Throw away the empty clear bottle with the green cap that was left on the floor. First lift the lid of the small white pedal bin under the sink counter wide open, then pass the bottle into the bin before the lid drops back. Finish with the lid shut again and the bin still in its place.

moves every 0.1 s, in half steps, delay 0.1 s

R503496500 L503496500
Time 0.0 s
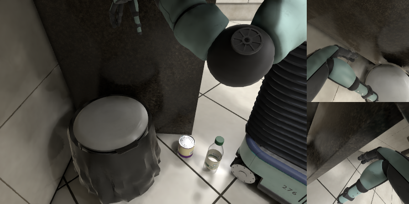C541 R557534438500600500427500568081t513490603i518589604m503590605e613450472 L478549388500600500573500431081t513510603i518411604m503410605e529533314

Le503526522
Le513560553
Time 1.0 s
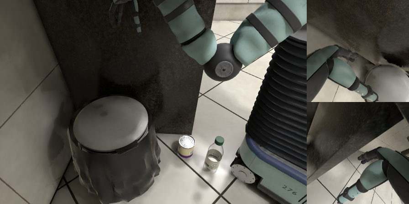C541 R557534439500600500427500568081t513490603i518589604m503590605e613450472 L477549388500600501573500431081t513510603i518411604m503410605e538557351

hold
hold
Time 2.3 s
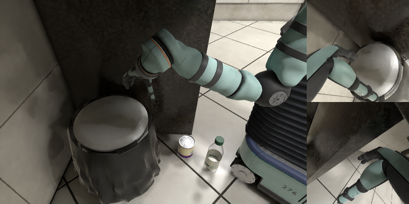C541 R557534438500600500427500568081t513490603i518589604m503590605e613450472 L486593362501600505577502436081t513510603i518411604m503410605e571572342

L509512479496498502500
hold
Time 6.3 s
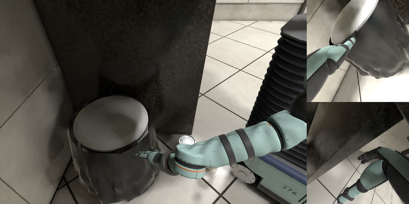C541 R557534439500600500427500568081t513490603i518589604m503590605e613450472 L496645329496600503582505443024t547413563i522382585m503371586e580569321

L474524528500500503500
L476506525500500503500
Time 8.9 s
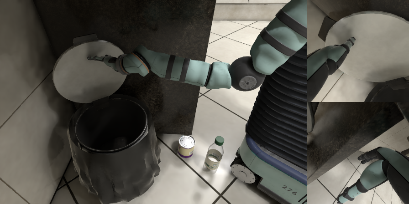C541 R556534439500600500427500568081t513490603i518589604m503590605e613450472 L453596399461589524576546454024t547413563i522382585m503371585e557568355

Li501497497
Li501497496m500500501
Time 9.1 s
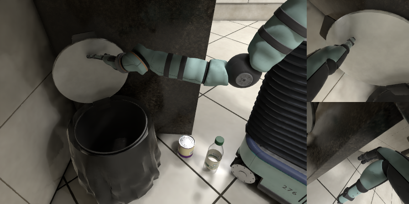C541 R557534438500600500427500568081t513490603i518589604m503590605e613450472 L452596402460588525575547454024t547413563i522382585m504371585e556567357

Li501497496
Li500499499
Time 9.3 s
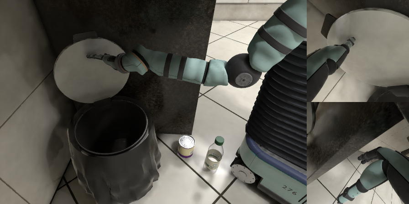C541 R557534439500600500427500568081t513490603i518589604m503590605e613450472 L452596402460588525575547454024t547413563i522381584m504370585e556567357

Lt509506503i500503503m500502502
Lt519527517i498512512m499510509
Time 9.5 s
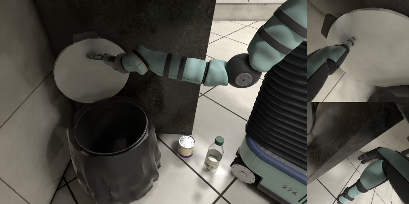C541 R557534439500600500427500568081t513490603i518589604m503590605e613450472 L452596402460588525575547454025t547413563i522381583m504370585e556567357

Lt512553532i497521516m499523515
Lt483572538i497522515m500531515
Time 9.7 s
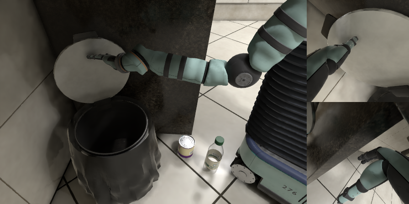C541 R557534439500600500427500568081t513490603i518589604m503590605e613450472 L452596402460588525575547454028t556420567i521385588m504374589e556567357

L503496500t451573525i498518510m500525510
Lt457545511i499509504m500516504
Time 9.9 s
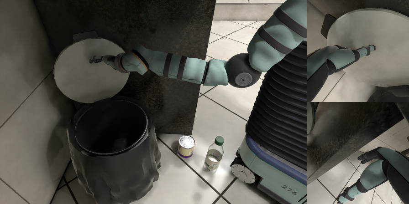C541 R557534439500600500427500568081t513490603i518589604m503590605e613450472 L452596402460588525575547454050t560461594i519402600m503394601e556567357

Lt471525499m500508502
Lt489511497
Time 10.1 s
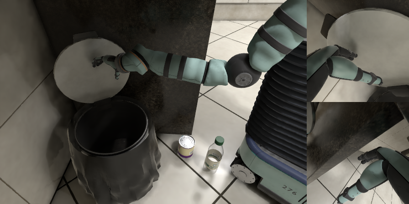C541 R557534439500600500427500568081t513490603i518589604m503590605e613450472 L452596402460588525575547454079t525500606i518409604m503406605e556567357

L504496498t494499499i500506501m500504500
L513498490498502499500t497490500i500511501m500509500
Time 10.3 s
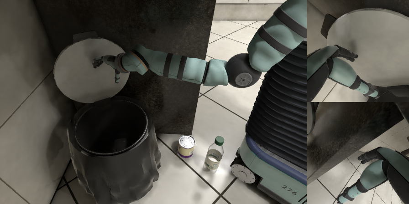C541 R557534439500600500427500568081t513490603i518589604m503590605e613450472 L452596402460588524575547454081t515508604i518411604m503410605e556567357

L523502477500506497500t499487501i500514501m500512500
L540508458498510496500t500494500i500505500m500512500e524514458
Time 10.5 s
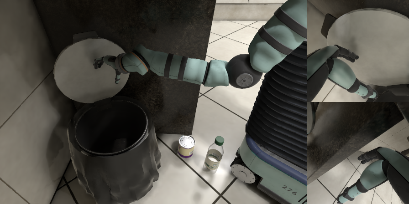C541 R557534439500600500427500568081t513490603i518589604m503590605e613450472 L453597401460589524575546453076t513504604i518417605m504414605e556568356

L556514442496512495500t500495500i500505500m500505500
L565518434495514494500m500505500
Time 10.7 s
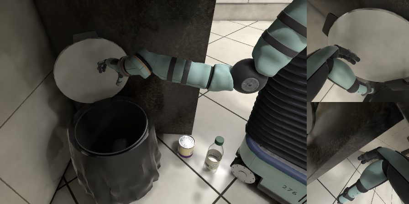C541 R557534439500600500427500568081t513490603i518589604m503590605e613450472 L457598397463589525574545450062t513497605i518424605m504422605e559569351

L569518429495514494500t500493500i500504500m500501500
L569518429496516492500t500499500i500501500m500502500e544502426
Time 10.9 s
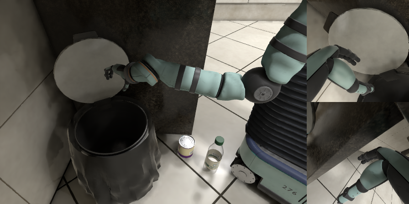C541 R557534439500600500427500568081t513490603i518589604m503590605e613450472 L464600389466591525573542446058t513495604i518426605m504424605e564571343

L569518429496516492500m500502500
L569520432493516492500
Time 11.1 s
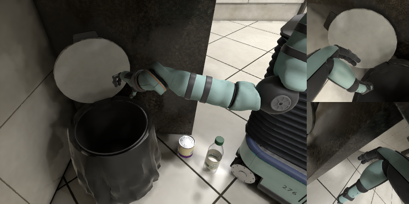C541 R557534438500600500427500568081t513490603i518589604m503590605e613450472 L472603382470592525570539441053t513492604i518427605m504425605e570571334

L571522436493516492500m500501500
L576526447495516494500e547488448
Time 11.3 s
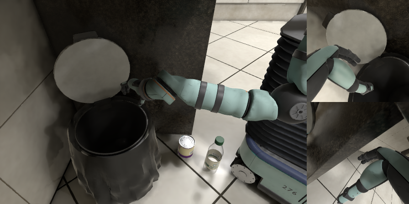C541 R557534439500600500427500568081t513490603i518589604m503590605e613450472 L480605374474593525568536436054t513494604i518427605m504427605e575570326

L579532459494518495500e549488462
L583538473492518494500e549490469
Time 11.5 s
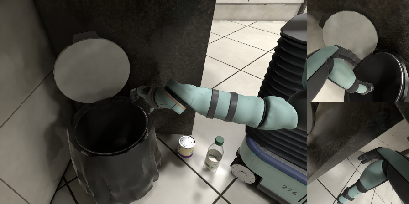C541 R557534438500600500427500568081t513490603i518589604m503590605e613450472 L488609368478594524565533431054t513494604i518427605m504427605e581569320

L588540484493518492500e548490476
L588542490493518492500e546492482
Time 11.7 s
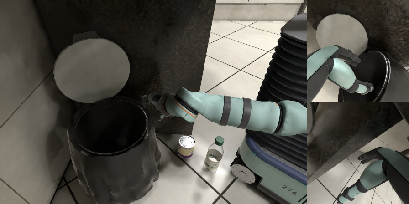C541 R557534439500600500427500568081t513490603i518589604m503590605e613450472 L497613365481596523560529426054t513494604i518427605m504427605e587568316

L589542492494520495500e543488483
L589544492494520495500e534480468
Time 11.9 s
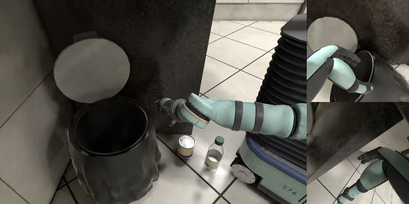C541 R557534439500600500427500568081t513490603i518589604m503590605e613450472 L507618363485597521556526421054t513494604i518427605m504427605e593567314

L589542492492518494500e533480470
L589544492492520494500e529480472
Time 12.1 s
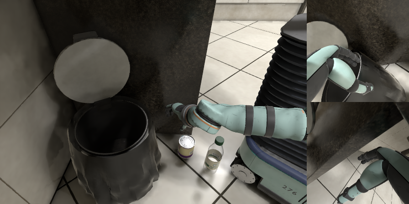C541 R557534439500600500427500568081t513490603i518589604m503590605e613450472 L517623363488597520550523417054t513494604i518427605m504427605e597564310

L590544494494520495500e523480473
L589544495492518497500e526482482
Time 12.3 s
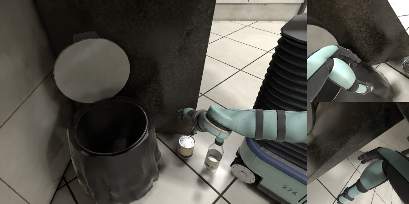C541 R557534439500600500427500568081t513490603i518589604m503590605e613450472 L527629362491598517544519412054t513494604i518427605m504427605e601562307

L588542500494516498500e521484483
L587542508497512498500e519488492
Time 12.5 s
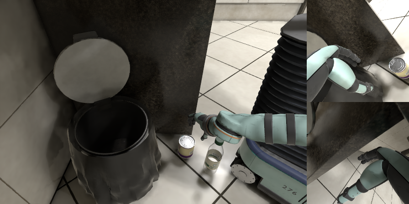C541 R557534439500600500427500568081t513490603i518589604m503590605e613450472 L537634361493599515538516409054t513494604i518427605m504427605e605560305

L585546514497510498500e514492495
L581542519498510499500e513498503
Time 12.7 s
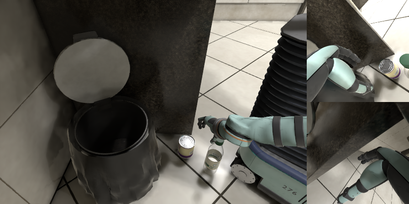C541 R557534439500600500427500568081t513490603i518589604m503590605e613450472 L547639362495599514534515407054t513494604i518427605m504427605e607558304

L572538517e507500500
L556530515500504500500e502500501
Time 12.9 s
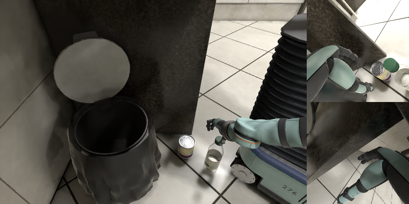C541 R557534439500600500427500568081t513490603i518589604m503590605e613450472 L556644364496599513531514406054t513494604i518427605m504427605e609558304

L539518512500504500500e496502502
L521508506
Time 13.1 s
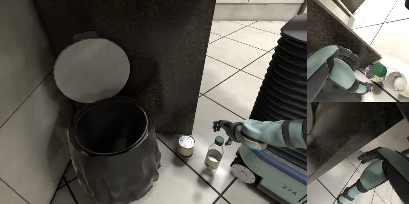C541 R557534439500600500427500568081t513490603i518589604m503590605e613450472 L562648365496599513529514405054t513494604i518427605m504427605e610558304

hold
hold
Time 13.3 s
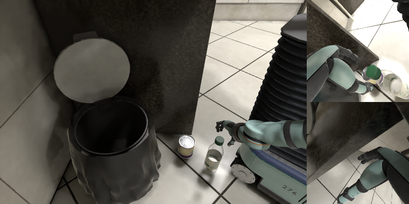C541 R557534439500600500427500568081t513490603i518589604m503590605e613450472 L565649366496599513528514405054t513494604i518427605m504427605e610558304

L500496500
L502498501
L501502506
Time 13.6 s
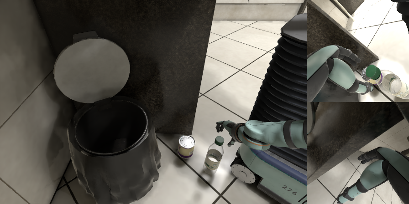C541 R557534439500600500427500568081t513490603i518589604m503590605e613450472 L565649366496599513528514405054t513494604i518427605m504427605e610558304

L497508513t500497500i500503500m500503500
L497518520i500502500m500501500
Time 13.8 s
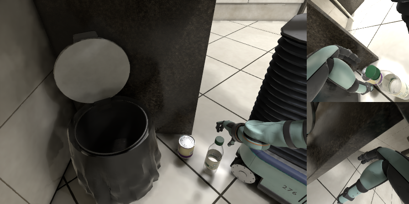C541 R557534439500600500427500568081t513490603i518589604m503590605e613450472 L565650367496599513528514405054t513494604i518427605m504427605e609558304

L497526523t500492500i500505500m500503500e473520519
L498530519t500499500i500501500m500501500e466518515
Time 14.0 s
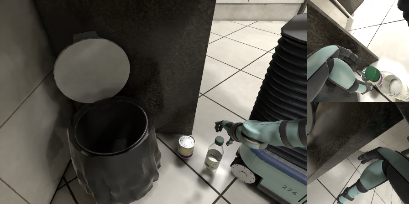C541 R557534439500600500427500568081t513490603i518589604m503590605e613450472 L565652369496599513528514405051t513492604i518429605m504428605e608560307

L499530512t500494500i500505500m500503500
L501528506t500502500i500501500m500501500
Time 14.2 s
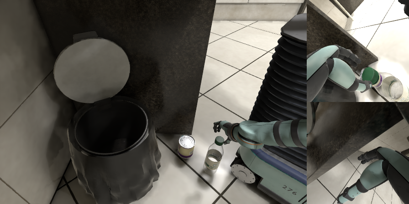C541 R557534439500600500427500568081t513490603i518589604m503590605e613450472 L564656371496599513528514405046t513489604i518431605m504429605e605562308

L500524503i500499500m500501500e487514520
L500518500i500498500e483510512
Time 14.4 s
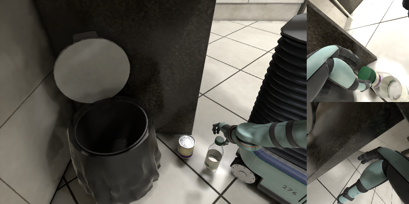C541 R557534439500600500427500568081t513490603i518589604m503590605e613450472 L564659372496599513528514405043t513488605i518433605m504431605e604564311

L501512498e487508507
L501506498
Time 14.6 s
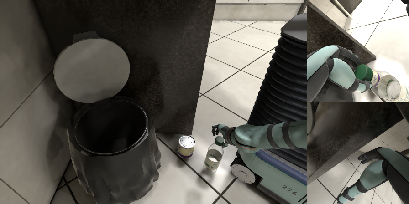C541 R557534439500600500427500568081t513490603i518589604m503590605e613450472 L564662372496599513528514405046t513490604i518431605m504431605e603565312

hold
hold
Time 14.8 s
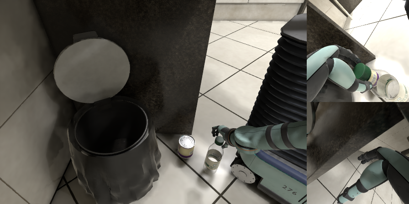C541 R557534439500600500427500568081t513490603i518589604m503590605e613450472 L564663372496599513528514405047t513490604i518431605m504431605e602565313

Lt500497500i500503500m500503500
Lt500495500i500505500m500505500
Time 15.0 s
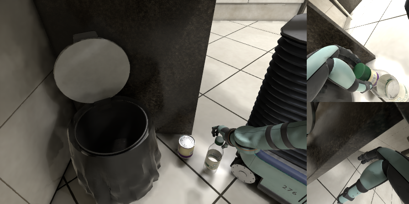C541 R557534439500600500427500568081t513490603i518589604m503590605e613450472 L564663372496599513528514405047t513490604i518431605m504431605e602565313

Lt500495500i500505500m500505500
Lt500495500i500505500m500505500
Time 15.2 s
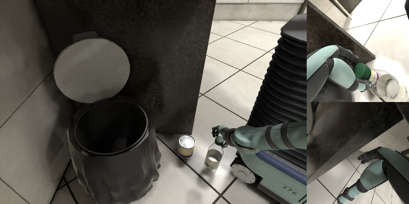C541 R557534439500600500427500568081t513490603i518589604m503590605e613450472 L564663372496599513528514405040t513487605i518434605m504434605e602565313

Lt500496500i500505500m500505500
Lt500496500i500505500m500505500
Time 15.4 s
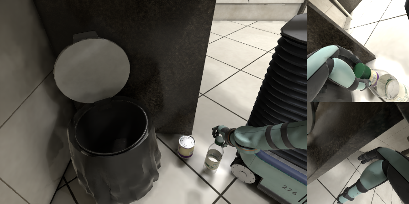C541 R557534439500600500427500568081t513490603i518589604m503590605e613450472 L564663372496599513528514405035t513485605i518437605m504437605e602565313

Lt500496500i500506500m500505500
Lt500501500i500501500m500506500
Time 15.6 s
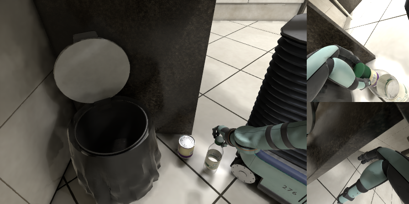C541 R557534439500600500427500568081t513490603i518589604m503590605e613450472 L564663372496599513528514405032t513484605i518439606m504440606e602565313

Lt500496499i500503499m500501499
Lt500488498i500506499m500502499
Lt501481496i500509498m500503498
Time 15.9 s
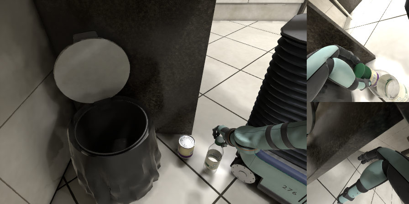C541 R557534439500600500427500568081t513490603i518589604m503590605e613450472 L564663372496599513528514405031t513485605i518441605m504441605e602565313

Li499510497m500505498
Lt501483496i499512497m500507498
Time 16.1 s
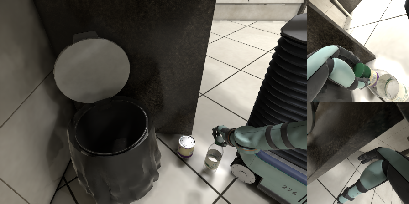C541 R557534439500600500427500568081t513490603i518589604m503590605e613450472 L564663372496599513528514405029t513482604i518441606m504441605e602565313

hold
hold
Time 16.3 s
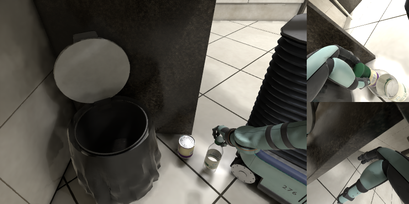C541 R557534439500600500427500568081t513490603i518589604m503590605e613450472 L564663372496599513528514405028t513482604i518441605m503442605e602565313

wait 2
L500498497
L500500497
